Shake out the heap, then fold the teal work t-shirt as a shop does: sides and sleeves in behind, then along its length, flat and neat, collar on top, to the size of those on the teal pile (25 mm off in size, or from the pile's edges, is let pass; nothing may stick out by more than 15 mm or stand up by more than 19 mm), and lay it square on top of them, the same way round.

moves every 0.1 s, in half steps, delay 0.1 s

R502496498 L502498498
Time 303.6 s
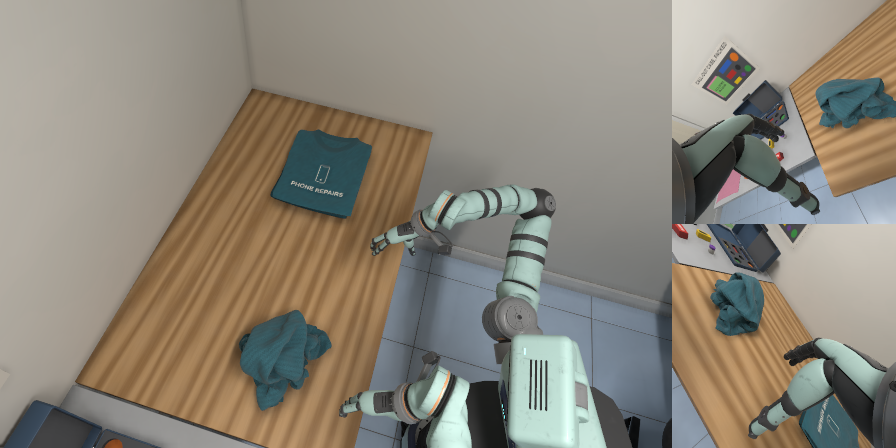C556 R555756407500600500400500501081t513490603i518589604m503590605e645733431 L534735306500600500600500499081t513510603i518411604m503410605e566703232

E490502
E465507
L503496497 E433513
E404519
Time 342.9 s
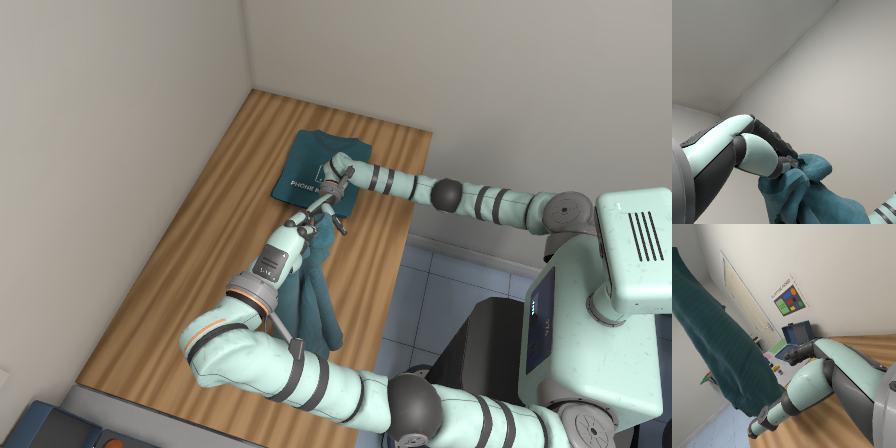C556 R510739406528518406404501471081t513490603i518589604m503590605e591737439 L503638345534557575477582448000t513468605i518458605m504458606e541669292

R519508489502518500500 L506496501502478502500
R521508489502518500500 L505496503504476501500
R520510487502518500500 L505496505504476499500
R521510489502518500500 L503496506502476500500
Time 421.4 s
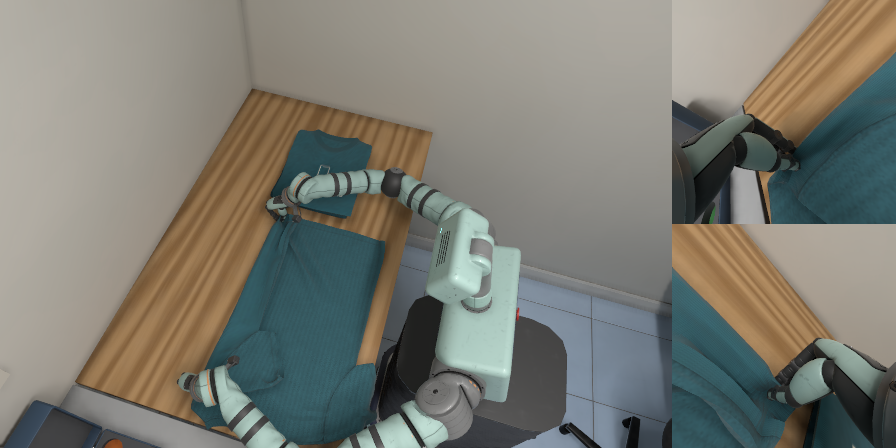C556 R471810467504600499404504528003t511526605i514541605m504542606e563778481 L430811334503600499596497472000t514469606i522456606m504455607e510772282

R470498511502502506500 L469498509502500506500
R471496508502500506500 L469496509502500506500
R473496508502500508500 L470494511502500506500
R473498508502500508500 L471496508500500506500
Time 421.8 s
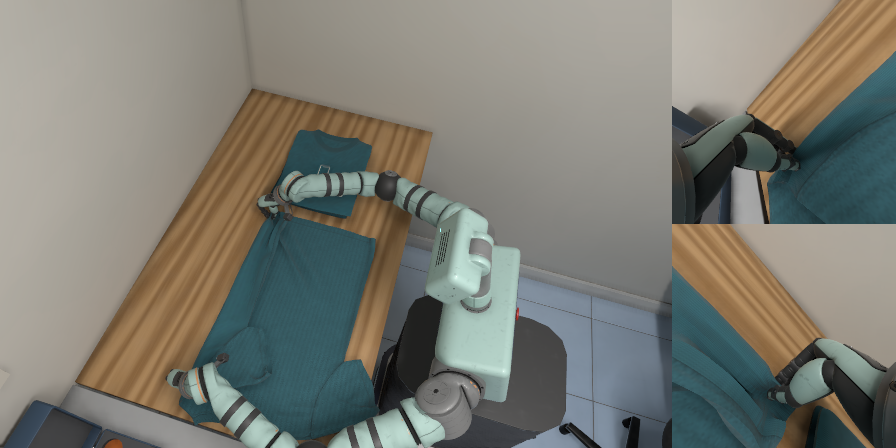C556 R464811469500600500404500528003t511526605i514541605m504542606e560778478 L423811336500600501596500472000t514469606i522456606m504455607e507773288

R471496508502500506500 L471496508500500508500
R471496508502500506500 L471498508502498508500
R473498508502500506500 L473496508
R485496506 L485496506501500504500
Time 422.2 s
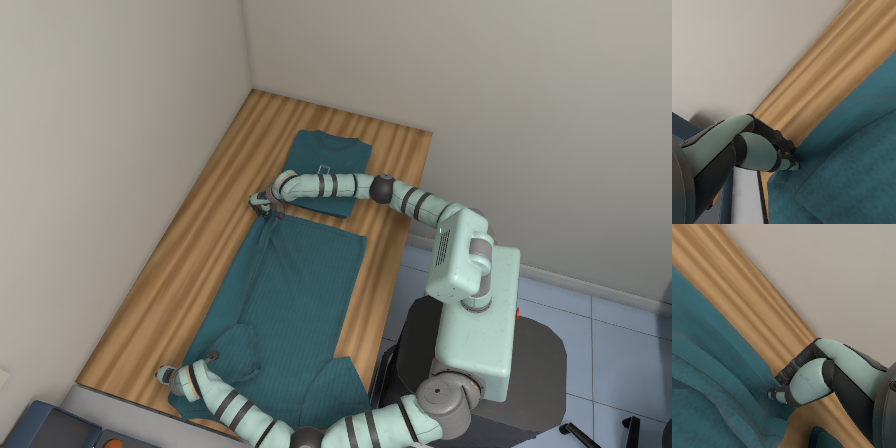C556 R457811471496600501404496528003t511526605i514541605m504542606e555777474 L415811338496600502596504473000t513469606i522456606m504455607e505772295

hold
hold
hold
hold
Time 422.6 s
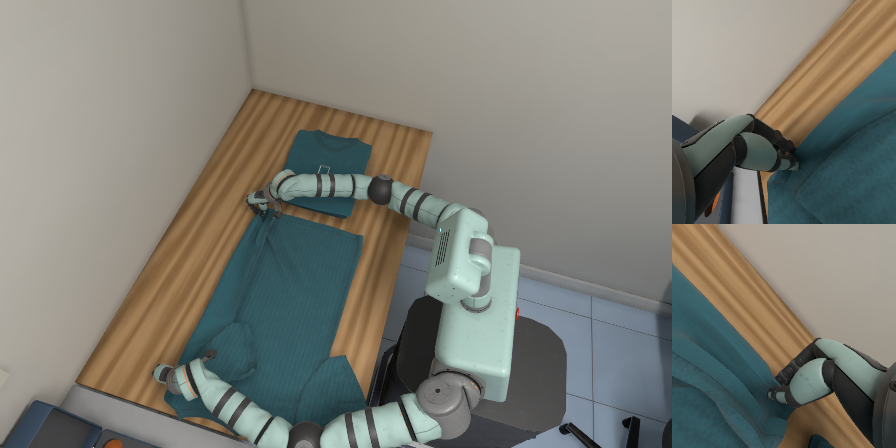C556 R457810472495600501404495528003t511526605i514541605m504542606e555776473 L415811338495600502596505472000t513468606i522456606m504455607e505772296

R502498499 L502496499
R502498499499500498500 L502496499499500498500
R502500499497500488500 L502500499496500487500
R502502499494500479500t503522493 L502504499493500477500m500509495
R502502499495500483500t502515495i503496498m500500498 L502502501495500485500t500485495i495507497m499503497
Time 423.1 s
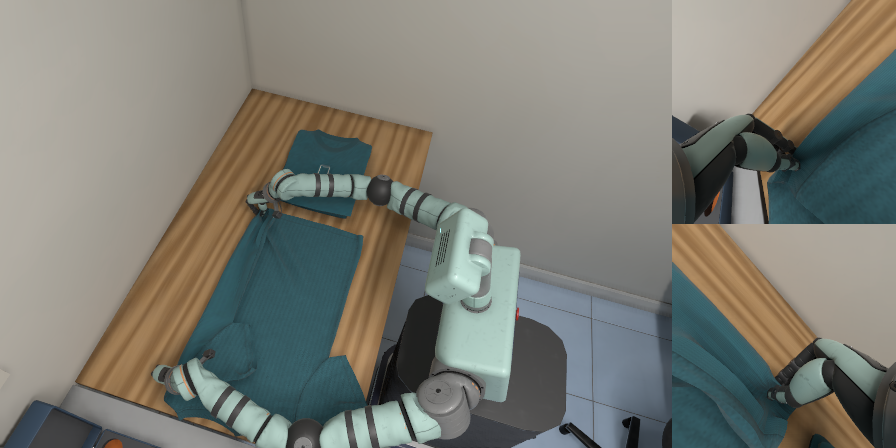C556 R457811472501600499404502528003t511526605i514541605m504542606e551774470 L415811338502600500596498472000t513469606i522456606m504455607e503769302

Rt502500499i502509501m500513500 Lt499503499i496492500m499490499
Rt501490499i502521501m500519500 Lt499516499i498482500m499486499
Rt501488499i501522500m500516499 Lt501519498i499484499m500486499
Rt500488500i501519499m500512500 Lt500517498i498485499m500488499
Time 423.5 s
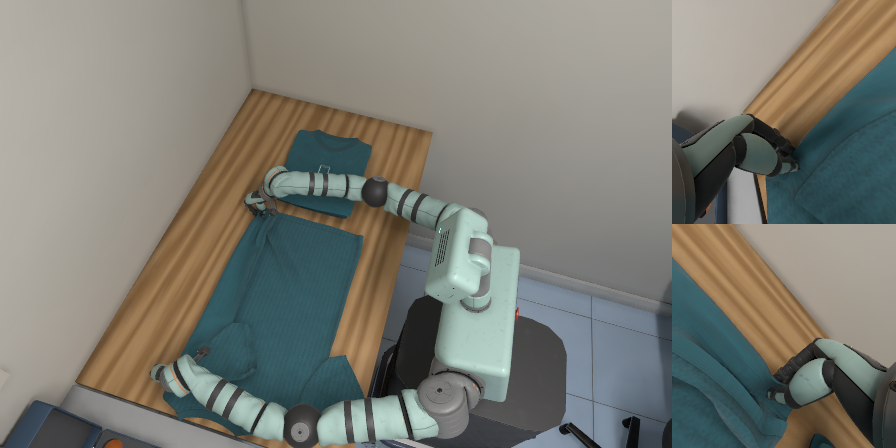C556 R457812472507600498404507528020t513522605i517552607m504556606e550773469 L415812338507600499596493472018t512475606i519446606m503444606e503769304

Rt500494500i501509498m500506500 Lt500507499i499493500m500493500
Rt500498500i500502499 Li499497500m500497500
hold
Lt500499500
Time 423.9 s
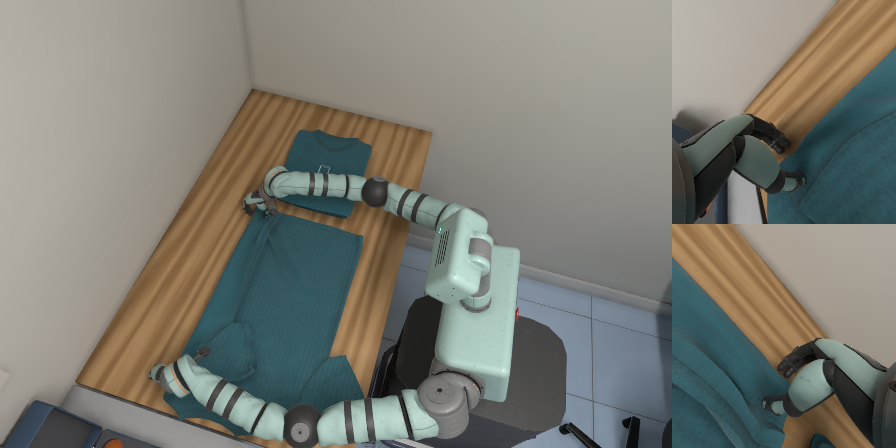C556 R457812472507600498404507528038t513514604i517564605m504564605e550773469 L415812338506600499596493472037t513486604i518436605m503436605e503769304

R504494499 L506494498
R502484499 L504484499
R500474500 L502472501
R500470500 L502468501
R506468498 L506468500t500501500i500499500m500499500
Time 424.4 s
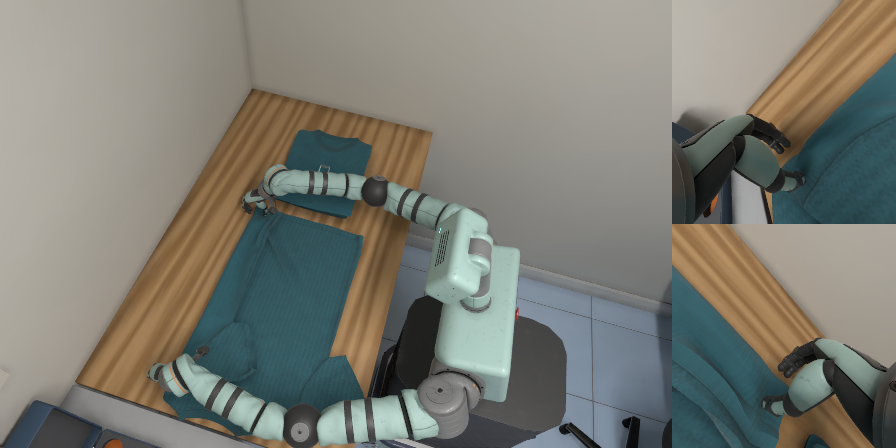C556 R456809472507600498404507528038t513514604i517564605m504564605e550772469 L414809338506600499596494472037t513485604i518436605m503436605e502768304

R521458492501500504500 L519458501501500502500
R538450487502500506500i500501500 L535448500501500504500
R547444484502500506500 L546442499502500506500
R549444481502500506500t500499500m500501500 L546442499502500506500t500501500i500499500
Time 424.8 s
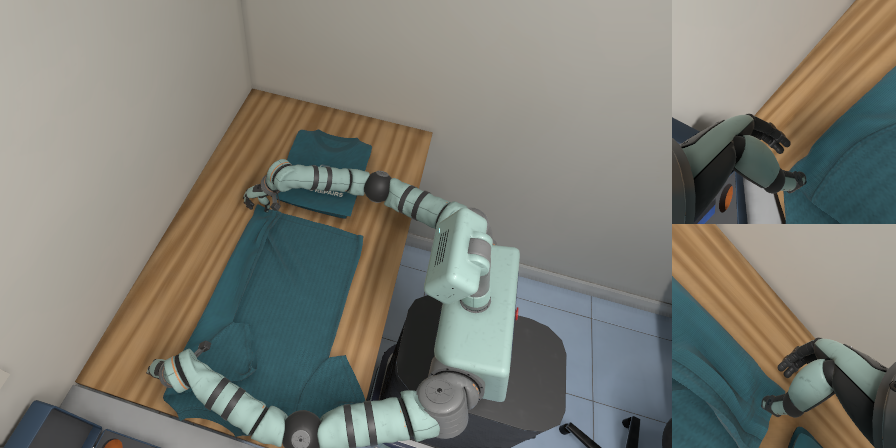C556 R461799470504600499404504528038t513514604i517564605m504564605e555771475 L419799338504600499596496472038t513486604i518435605m503435605e504766295

R547446482501500504500 L542446500502500506500
R541450484501500504500 L538450501
R524468491 L525468499502500501500
R510488497
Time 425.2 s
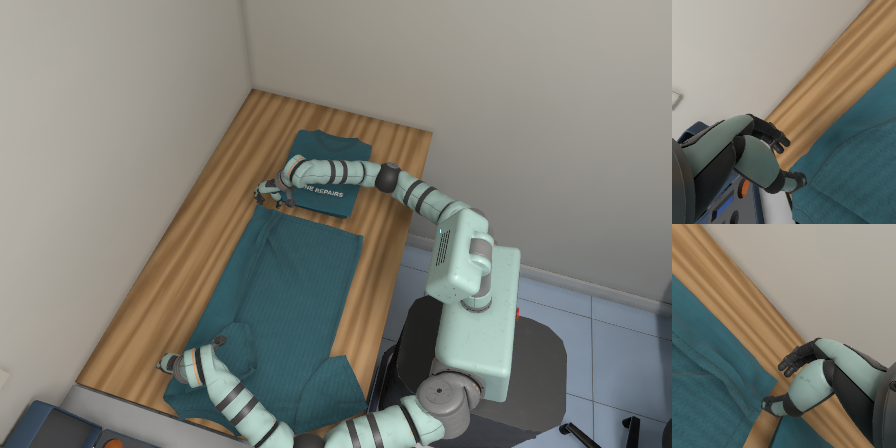C556 R470788466500600501404499528039t513513604i517565605m504565605e560769481 L427788339500600500596500472039t512487604i518435605m503435605e506764287

hold
hold
B499500500
B493503501
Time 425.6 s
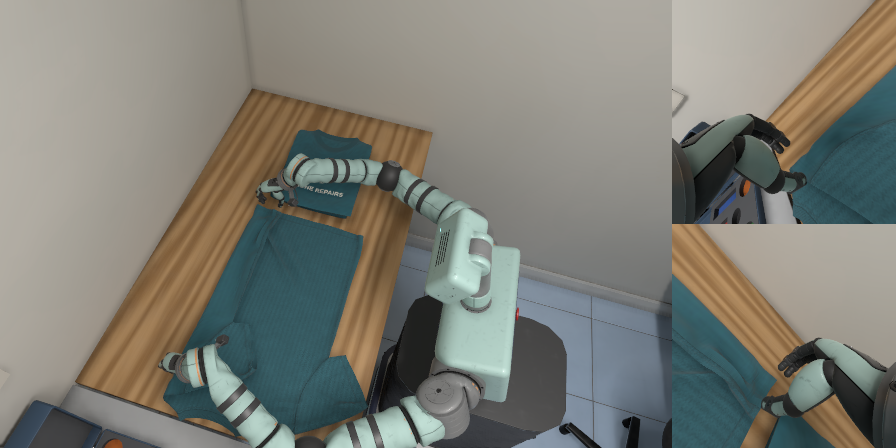C556 R470788466500600500404500528039t513513604i517565605m504565605e560769481 L427788339500600501596500472039t512487604i518435605m503435605e506764287

B481508501
R509490495 B467514500
B456518500
B450520501
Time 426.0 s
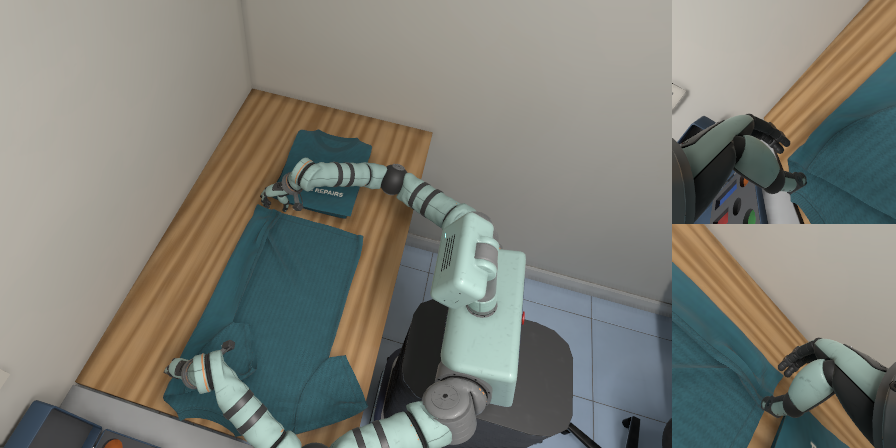C556 R478789460500600500404500528039t513513604i517565605m504565605e572769472 L435788332500600500596500473039t512487604i518435605m503435605e518763277

B448521501
B450521501
B455518501
B465514500
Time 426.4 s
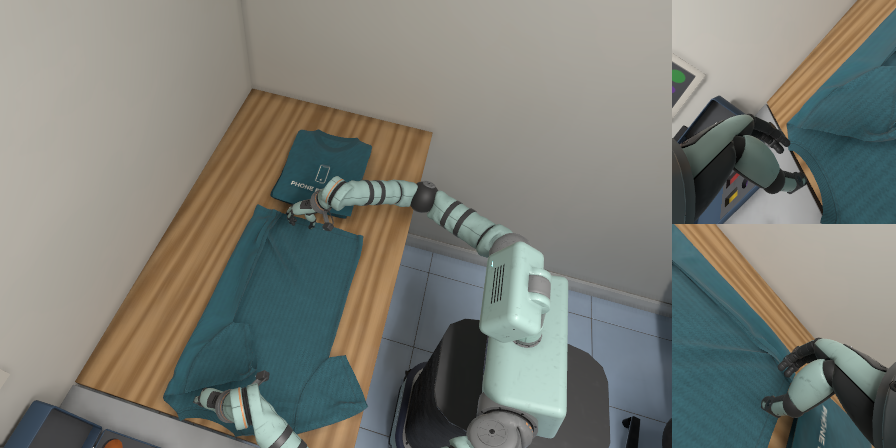C556 R498788443500600500404500528039t513513604i517565605m504565605e589769457 L455788315500600501596500473039t512487604i518435605m503435605e536764263

B477509500
hold
L498500507
hold
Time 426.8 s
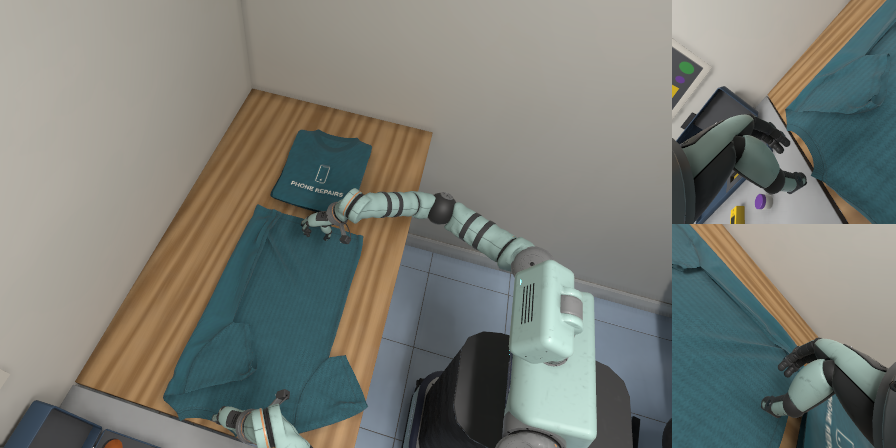C556 R505788438500600500404500528039t513513604i517565605m504565605e594769453 L463788309500600501596500473039t512487604i518435605m503435605e541764260

hold
R509488495
hold
hold
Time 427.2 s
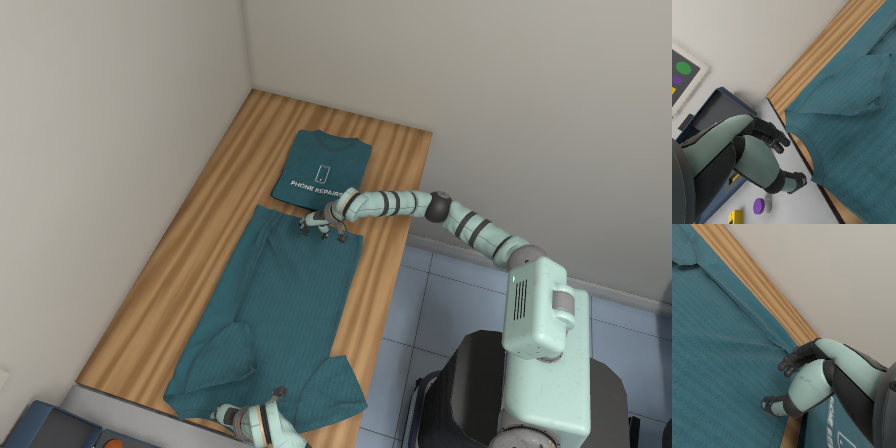C556 R504788438500600500404500528039t513513604i517565605m504565605e594769453 L462788310500600501596500473039t512487604i518435605m503435605e541764259

hold
hold
hold
R523498506 L540498509
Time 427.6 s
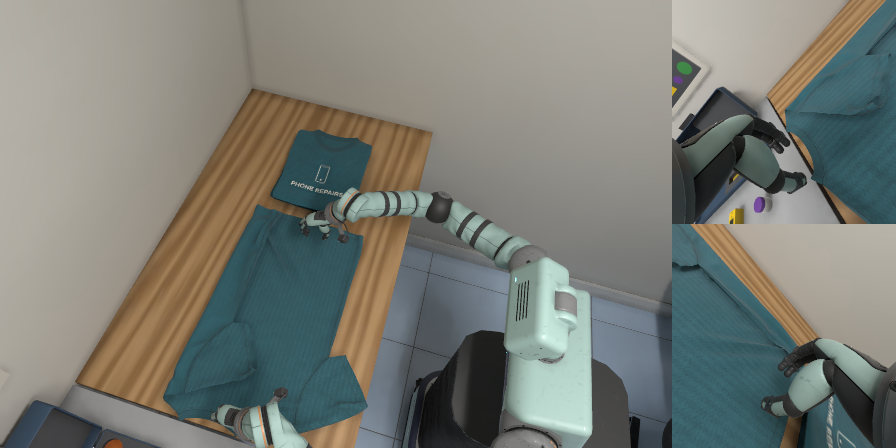C556 R504788438500600500404500528039t513513604i517565605m504565605e594769453 L462788310500600501596500473039t512487604i518435605m503435605e541764259

R543502512 L578502519m500499500
R549502517 L590500522
R547502518 L588500524
R546504516 L588504524
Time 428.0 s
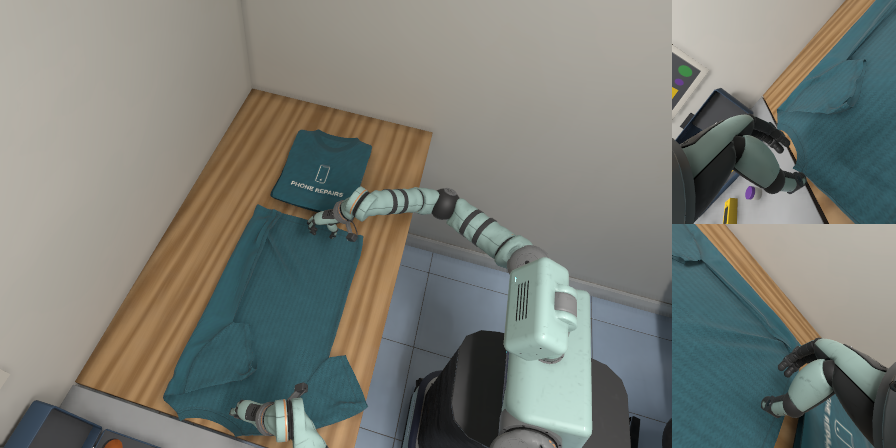C556 R512789441500600500404500528039t513513604i517565605m504565605e603770459 L477789314499600501596501473040t512487604i518435605m503434605e545764250

R544504516t500501500 L588506523499502498500t500501500i500499500
R544504516m500499500 L588504523
R546502516 L588504523
R546502516 L588504523
